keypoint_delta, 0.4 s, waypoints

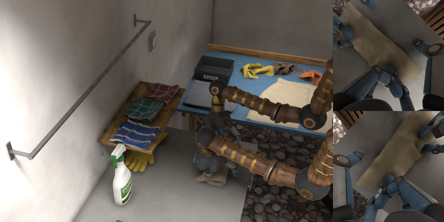R 222 1269 1451, 2 95 -30, -94 12 32, 111, tips 0 -97 179, -25 0 113, 0 33 179, 7 -1 165. L 189 1272 1301, 18 92 33, 94 -7 -32, 120, tips 0 97 179, -26 0 113, 0 -42 179, 7 1 164. Base. Camera 2206, -1 59 81, 100 1 0

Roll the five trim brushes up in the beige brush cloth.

R501500500503499497494500500t500500500i499500501m500500500r500500500 L501500499490500505509498498t500500500i500500500m500510499r499500501 B500500500
